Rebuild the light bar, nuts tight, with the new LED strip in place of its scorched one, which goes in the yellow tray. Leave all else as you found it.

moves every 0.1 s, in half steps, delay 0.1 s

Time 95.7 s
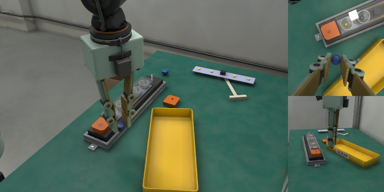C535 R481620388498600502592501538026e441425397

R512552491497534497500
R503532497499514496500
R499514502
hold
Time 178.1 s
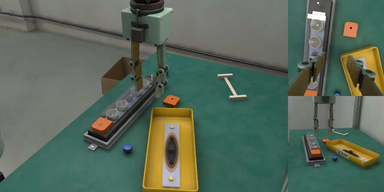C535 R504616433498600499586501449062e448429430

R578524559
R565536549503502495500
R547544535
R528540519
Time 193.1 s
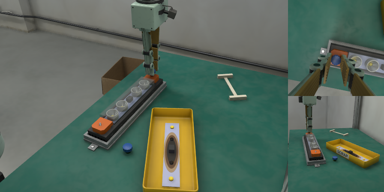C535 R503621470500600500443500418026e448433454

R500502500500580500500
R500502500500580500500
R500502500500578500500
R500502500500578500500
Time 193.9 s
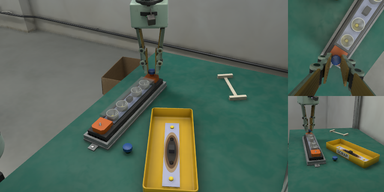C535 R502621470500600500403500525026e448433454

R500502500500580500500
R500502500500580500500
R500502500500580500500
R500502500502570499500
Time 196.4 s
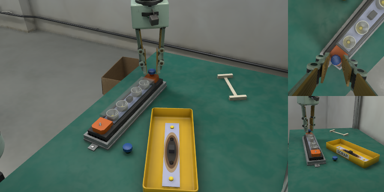C535 R502621470500600500402500482035e448433454

R500500500500420500500
R500500500500420500500
R500500500500420500500
R500500500500418500500
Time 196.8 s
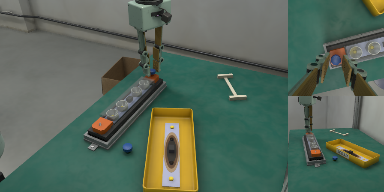C535 R502621470500600500430501428035e448433454

R500500500500420500500
R500500500500420500500
R500500500498420501500
R500500500498420501500
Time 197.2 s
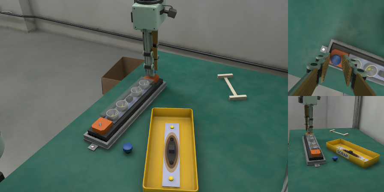C535 R502621470500600500485500401035e448433454

R500500500500420500500
R502500499500420500500
R500500500500420500500
R500500500500420500500
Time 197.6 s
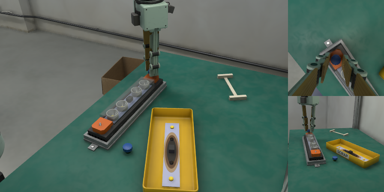C535 R503621470500600500545500411035e448433454

R500500500500420500500
R500500500500418500500
R500500500500420500500
R500500500500420500500
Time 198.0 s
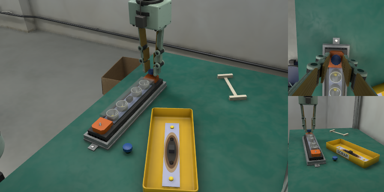C535 R502621470500600500588500453035e448433454

R500500500500420500500
R500500500500420500500
R500500500500420500500
R500500500500420500500
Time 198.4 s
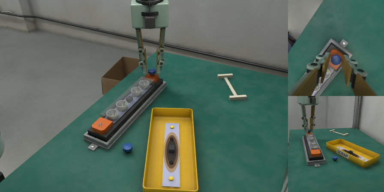C535 R503621470500600500599500513035e448433454

R500500500500420500500
R500500500500420500500
R500500500500422500500
R500500500500446500500
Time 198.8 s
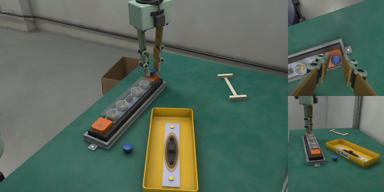C535 R503621470500600500579500562035e448433454

hold
hold
R500500500500500500486
hold
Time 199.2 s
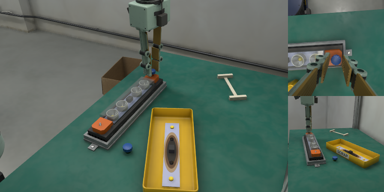C535 R503621470500600500567500574035e448433454

hold
hold
R500500500500504500500
R500500500500528500500
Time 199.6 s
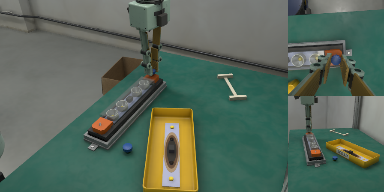C535 R503621470500600500567500574025e448433454

R500500500500560500494
R500500500500578500500
R500500500500580500500
R500500500500580500500
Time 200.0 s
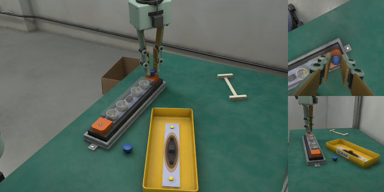C535 R503621470500600500596500529025e448433454

R500500500500580500500
R500500500500582500500
R500500500500580500500
R500500500500580500500
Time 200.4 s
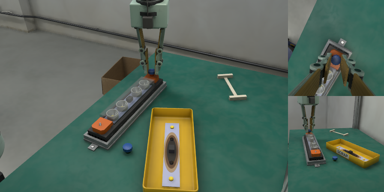C535 R503621470500600500597500476025e448433454

R500500500500580500500
R500500500500580500500
R500500500500582500500
R500500500500582500500
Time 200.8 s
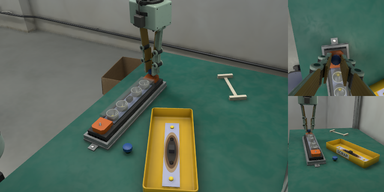C535 R503621470500600500559500419025e448433454

R500500500500580500500
R500500500500580500500
R500500500500580500500
R500500500500580500500
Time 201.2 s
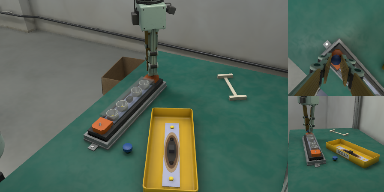C535 R503621470500600500501500400025e448433454

R500500500500580500500
R500500500500580500500
R500500500500580500500
R500500500500580500500
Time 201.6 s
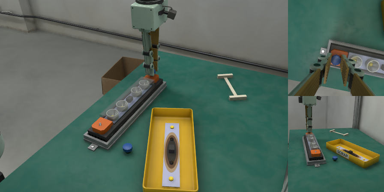C535 R503621470500600500443500418025e448433454

R500500500500580500500
R500500500500582500500
R500500500500582500500
R500500500500580500500
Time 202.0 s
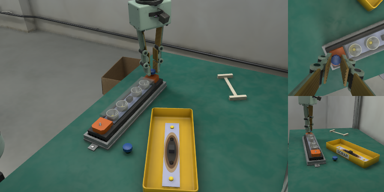C535 R503621470500600500406500466025e448433454

R500500500500580500500
R500500500500580500500
R500500500500580500500
R500500500500580500500
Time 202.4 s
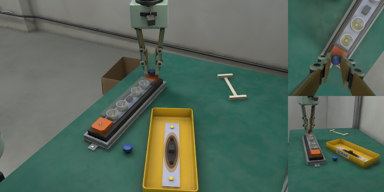C535 R503621470500600500404500527025e448433454

R500500500500582500500
R500500500500582500500
R500500500500580500500
R500500500500564500500
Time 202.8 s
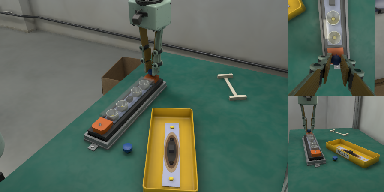C535 R503621470500600500437500578025e448433454

R500500500500532500500
hold
hold
R500500500500500500510
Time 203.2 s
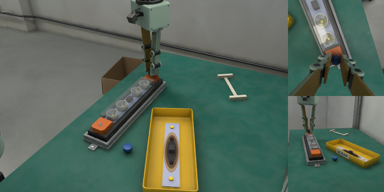C535 R503621470500600500449500586025e448433454

hold
hold
hold
R500500500500496500500
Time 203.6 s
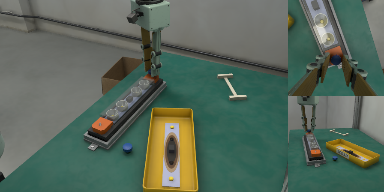C535 R503621470500600500449500586035e448433454

R500500500500468500500
R500500500500438500500
R500500500500422500500
R500500500500420500500
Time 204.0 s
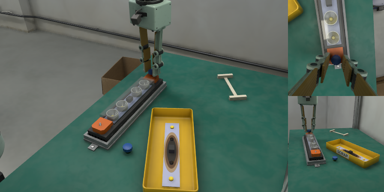C535 R503621470500600500420500560035e448433454

R500500500500420500500
R500500500500418500500
R500500500500418500500
R500500500500420500500
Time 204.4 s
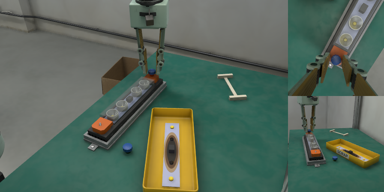C535 R503621470500600500400500502035e448433454

R500500500500420500500
R500500500500420500500
R500500500500420500500
R500500500500420500500
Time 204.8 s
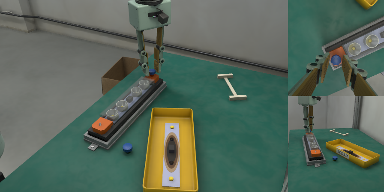C535 R503621470500600500417500444035e448433454

R500500500500420500500
R500500500500420500500
R500500500500420500500
R500500500500420500500
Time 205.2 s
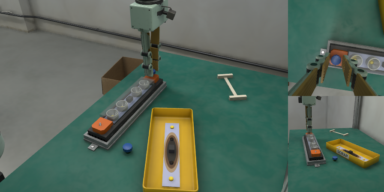C535 R503621470500600500458500409035e448433454

R500500500500420500500
R500500500498420501500
R500500500498420501500
R500500500500418500500
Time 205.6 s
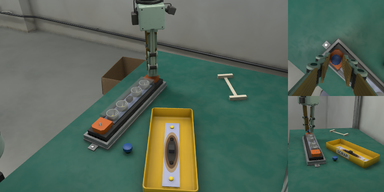C535 R503621470500600500526500403035e448433454

R500500500500418500500
R500500500500420500500
R500500500500420500500
R500500500500420500500
